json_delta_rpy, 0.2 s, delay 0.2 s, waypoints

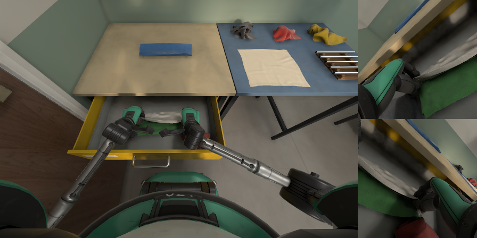R 437 -31 667, 23 1 -97, 97 1 23, 0, tips 15 38 125, 22 53 126, 4 52 126, -13 47 122, -28 49 110. L 445 187 669, 22 0 -97, -97 0 -22, 0, tips 15 -40 124, 21 -54 125, 4 -56 125, -13 -50 122, -27 -52 109. Base. Head 0 50. Camera 163 0 1201, 47 0 -88, 0 -100 0

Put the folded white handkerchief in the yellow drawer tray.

{"right": {"position": {"x": 0.9, "y": 0.0, "z": -0.6}, "rotation": {"roll": -0.1, "pitch": 0.2, "yaw": 0.0}, "grip": 0.07, "thumb": {"thumb_x": 0.0, "thumb_y": -2.0, "thumb_z": -1.0}, "index": {"index_x": -0.4, "index_y": 5.8, "index_z": -0.5}, "middle": {"middle_x": 0.0, "middle_y": 5.9, "middle_z": -0.8}, "ring": {"ring_x": 0.0, "ring_y": 10.8, "ring_z": -0.4}, "little": {"little_x": 0.1, "little_y": 10.0, "little_z": -0.1}}, "left": {"position": {"x": -0.1, "y": -0.3, "z": -0.2}, "grip": 0.07, "thumb": {"thumb_x": 0.0, "thumb_y": 3.6, "thumb_z": -0.1}, "index": {"index_x": 0.0, "index_y": -2.6, "index_z": 0.0}, "middle": {"middle_x": 0.0, "middle_y": -1.0, "middle_z": 0.0}, "ring": {"ring_x": 0.0, "ring_y": -6.7, "ring_z": 0.0}, "little": {"little_x": -0.4, "little_y": -7.6, "little_z": 0.0}}, "base": {"forward": 0.4, "left": 0.0, "turn_left": 0.0}}
